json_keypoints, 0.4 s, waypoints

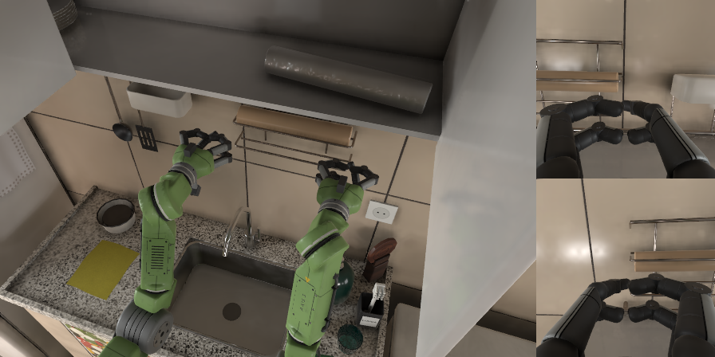R 786 -193 1559, 99 -5 -9, 5 100 0, 0, tips 0 1 147, 18 11 109, -18 11 109, -18 -11 109. L 786 146 1560, 100 0 -8, 0 100 0, 0, tips 0 0 147, 18 -11 108, -18 -11 108, -18 11 108. Camera 136 -211 2155, 66 22 -72, 32 -95 0
{"right": {"points": [666.3, -187.6, 1569.9, 785.2, -203.2, 1559.0, 786.1, -183.2, 1559.0], "thumb": [0.1, 0.6, 146.5], "index": [18.4, 11.4, 108.6], "middle": [-18.4, 10.7, 108.7], "ring": [-18.4, -10.7, 108.7]}, "left": {"points": [666.0, 146.8, 1570.1, 785.6, 156.2, 1560.1, 785.5, 136.2, 1560.1], "thumb": [-0.4, -0.1, 146.7], "index": [18.4, -11.2, 108.1], "middle": [-18.4, -11.0, 108.3], "ring": [-18.4, 11.0, 108.4]}}

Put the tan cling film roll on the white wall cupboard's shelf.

{"right": {"points": [721.4, -186.2, 1569.8, 840.2, -202.8, 1559.4, 841.3, -182.8, 1559.3], "thumb": [0.0, 0.3, 146.6], "index": [18.4, 11.3, 108.6], "middle": [-18.4, 11.1, 109.3], "ring": [-18.4, -11.1, 109.3]}, "left": {"points": [721.7, 146.0, 1569.5, 841.4, 155.5, 1559.3, 841.3, 135.5, 1559.3], "index": [18.4, -11.0, 108.0], "middle": [-18.4, -10.6, 108.6], "ring": [-18.4, 10.7, 108.7]}}
